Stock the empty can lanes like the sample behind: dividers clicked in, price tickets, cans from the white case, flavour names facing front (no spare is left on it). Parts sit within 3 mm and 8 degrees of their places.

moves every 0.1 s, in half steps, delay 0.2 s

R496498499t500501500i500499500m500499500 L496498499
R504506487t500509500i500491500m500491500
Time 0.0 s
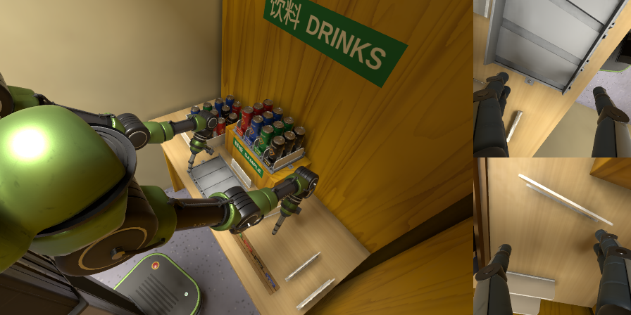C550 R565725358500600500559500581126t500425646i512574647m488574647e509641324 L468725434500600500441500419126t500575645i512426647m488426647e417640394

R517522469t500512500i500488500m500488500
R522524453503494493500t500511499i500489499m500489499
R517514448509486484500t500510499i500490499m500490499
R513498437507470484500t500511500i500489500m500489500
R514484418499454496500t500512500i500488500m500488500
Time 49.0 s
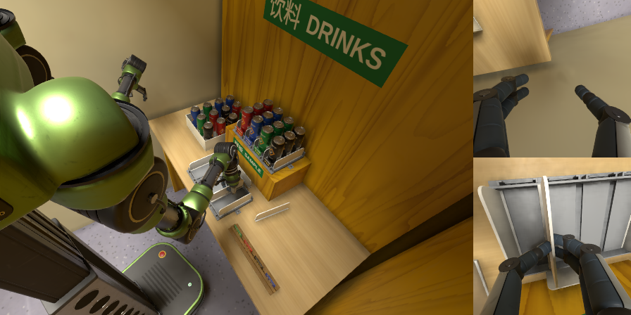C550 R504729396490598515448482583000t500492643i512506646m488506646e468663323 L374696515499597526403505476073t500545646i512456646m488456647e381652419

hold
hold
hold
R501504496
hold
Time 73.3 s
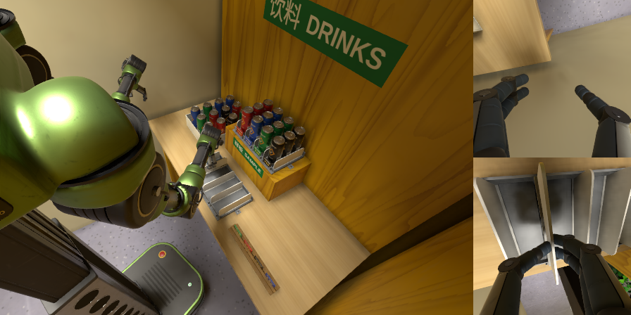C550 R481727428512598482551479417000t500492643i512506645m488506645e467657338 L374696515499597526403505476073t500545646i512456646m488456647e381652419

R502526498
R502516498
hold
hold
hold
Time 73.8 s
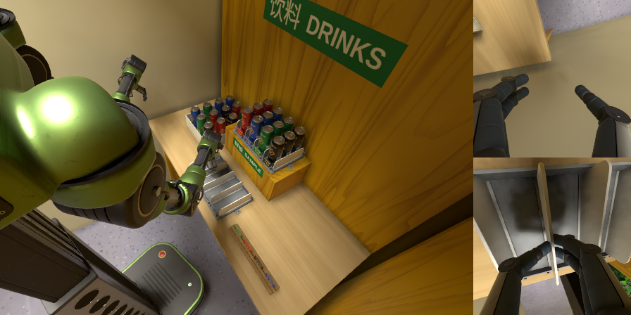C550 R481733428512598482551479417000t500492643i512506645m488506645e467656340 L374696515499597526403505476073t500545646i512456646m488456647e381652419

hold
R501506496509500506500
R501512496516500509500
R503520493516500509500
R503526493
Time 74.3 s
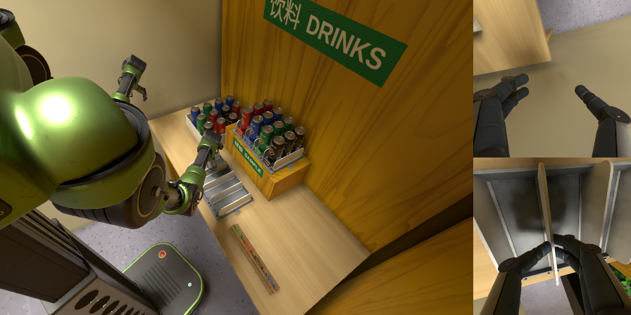C550 R481733428511598483551480416000t500492643i512506645m488506645e467656340 L374696515499597526403505476073t500545646i512456646m488456647e381652419

R503526493t500535473i500471481m500470481
hold
hold
hold
hold
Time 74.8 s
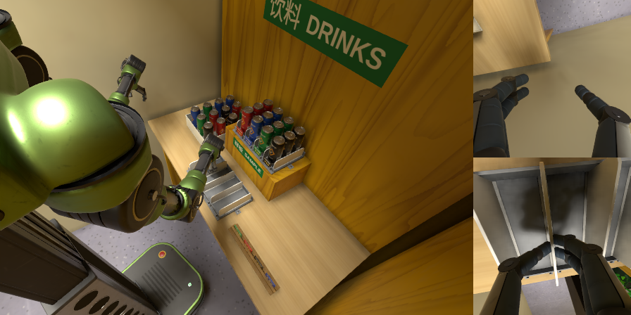C550 R481734428507599490552488415000t500493642i512507645m488507645e467657337 L374695514499597526403505476073t500545646i512456646m488456647e381652420

hold
R503512495
R503502495
R503498495
R503494495
hold
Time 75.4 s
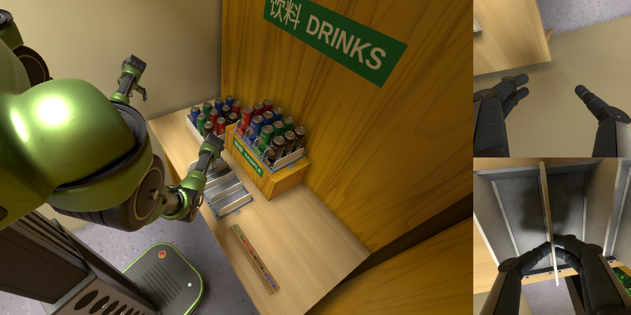C550 R481734428507599490552488415000t500493642i512507645m488507645e467658337 L374696515499597526403505476073t500545646i512456646m488456647e381652420

hold
hold
hold
hold
R502498498t500528482i500477488m500476488
Rt500510495i500492497m500491497
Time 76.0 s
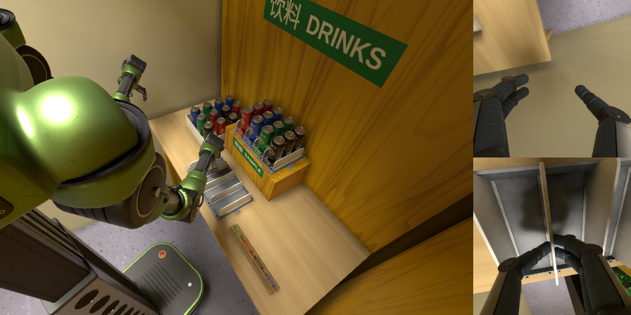C550 R481734428507599490552488415000t500493643i512506645m488507645e467658336 L374695515499597526403505476073t500545646i512456646m488456647e381652419

Rt500499500i500501500m500501500
R502492498t500498500i500502500m500502500
R502474498t500498500i500503500m500503500
R501454496t500497499i500504499m500504499
R504444489500498500500t500492500i500508500m500508500
R506446479500494500500t500492502i500508501m500508501
R517458458502492500500
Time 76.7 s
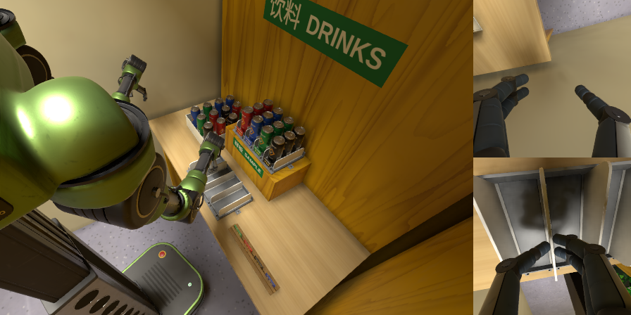C550 R482730428507599490552488415005t500488643i512510645m488510645e467658335 L374696515499597526403505476073t500545646i512456646m488456647e381652419

R524470441502488500500i500504501
R527484432502480500500m500502501
R527490434502468498500
R530494428503448495500
R537496412505432493500
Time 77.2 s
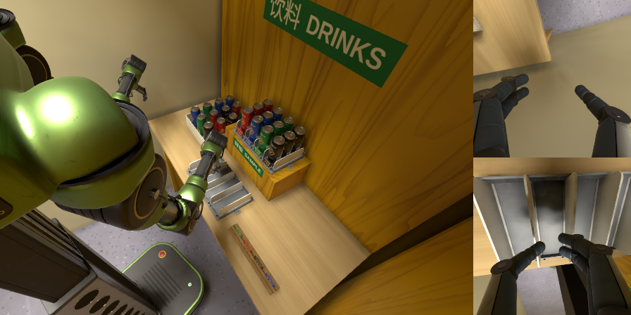C550 R485722419508599492558489419021t500481645i512518646m488518646e467662326 L374696515499597526403505476073t500545646i512456646m488456647e381652419

R545498388505424491500
R554498369504422489500
R560500357502424487500
R563500351500424486500
R563500351499426484500
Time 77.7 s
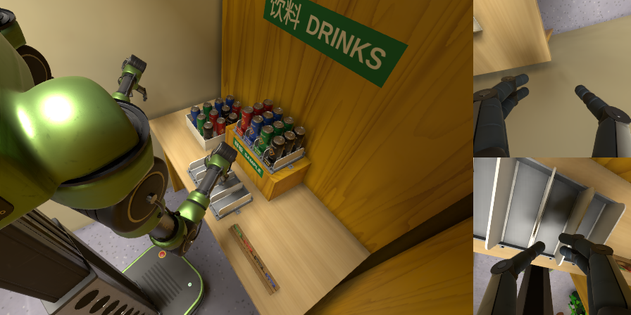C550 R494721400515599500587487453021t500481645i512519646m488519647e465665312 L374696515499597526403505476073t500545646i512456646m488456647e381652419

R562500355498426480500
R554504369499424474500
R545506386499426470500
R537508408497434470500
R532510425496448476500
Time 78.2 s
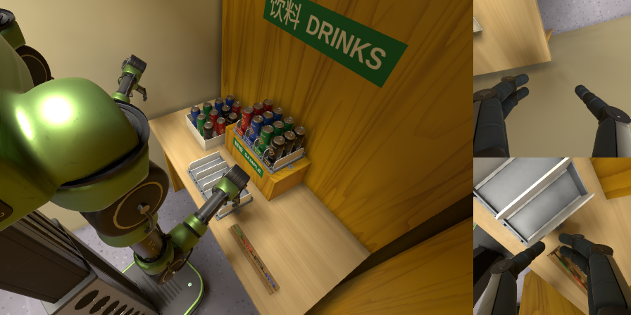C550 R507721370524596513597475506021t500481645i512519646m488519647e457666296 L374695515499597526403505476073t500545646i512456646m488456647e381652420

R530518430491462485500
R531526432490472492500
R524536443489478496500
R517538460489482498500
R510528478492488499500
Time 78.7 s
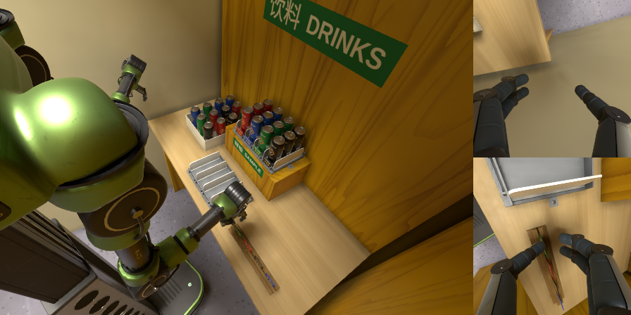C550 R515724353531593521583462541021t500481645i512519646m488519647e449665289 L374695515499597526403505476073t500545646i512456646m488456647e381652420

R504514489496494499500
hold
R500500498
hold
hold
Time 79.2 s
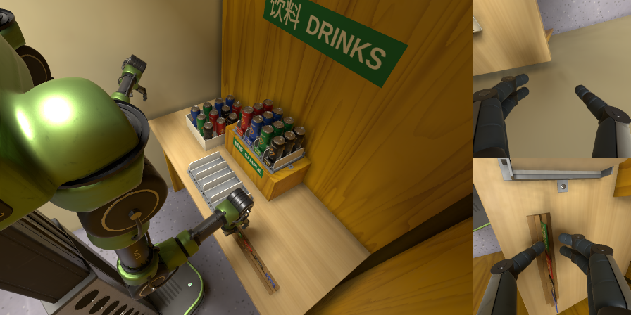C550 R517729348530593520579464550021t500480645i512519646m488519647e449665290 L374695515499597526403505476073t500545646i512456646m488456647e381652420

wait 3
R500512498502498500500t500504501i500496501m500494500
R500524498
R499534496t500505500i500495500m500494500
R499536496t500506500i500494500m500494500
R499530496t500506500i500494500m500494500
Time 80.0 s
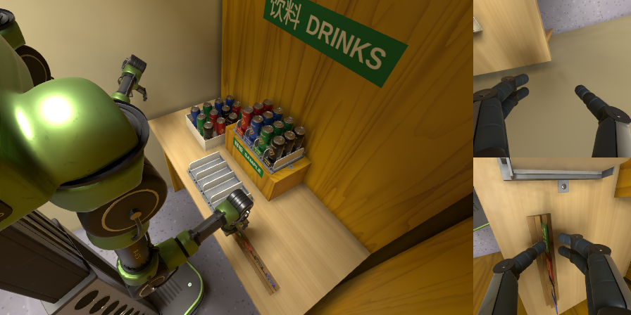C550 R517731349530593520578463550016t500483646i512516647m488515647e449665290 L374696515499597526403505476073t500545646i512456646m488456647e381652420

R500522498t500506500i500494500m500494500
R500512498t500506500i500494500m500494500
Rt500501499i500494499m500499499
Rt500506497i500495498m500494497
Rt500512493i500491495m500489494
